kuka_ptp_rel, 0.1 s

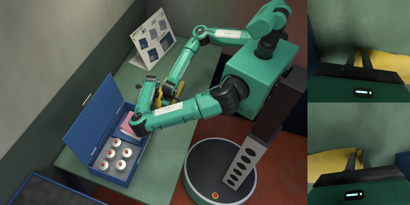R joints 80 -12 -119 82 -99 65 -97, 434 172 863, 4 -3 -100, -28 96 -4, 21. L joints 57 42 -84 99 -115 76 75, 540 197 863, -1 -5 -100, 30 -95 5, 21. Torso joints 762. Base. Camera -141 946 2135, 42 -46 -78, -75 -66 -1

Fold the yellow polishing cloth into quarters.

R: PTP_REL {A1 -0.02, A2 -0.04, A3 -0.02, A4 -0.08, A5 0.05, A6 0.05, A7 -0.06}
R: GRIP(17.9)
L: PTP_REL {A1 -0.04, A2 0.00, A3 0.03, A4 -0.02, A5 0.03, A6 -0.11, A7 -0.06}
L: GRIP(18.3)
